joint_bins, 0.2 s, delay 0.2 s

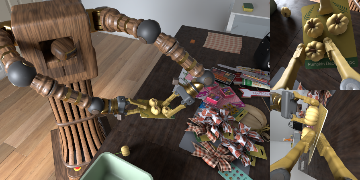R joints 91 -15 48 74 -64 28 -99, 444 289 84, 21 95 -22, -4 -21 -98, 0. L joints 105 17 -35 61 65 -97 25, 493 376 85, -6 -77 -64, -100 8 -1, 37. Torso joints 328. Camera 1084 17 787, -71 26 -65, 35 94 -1

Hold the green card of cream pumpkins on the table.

128 128 128 128 128 128 128 0 128 128 128 128 128 128 128 130 128
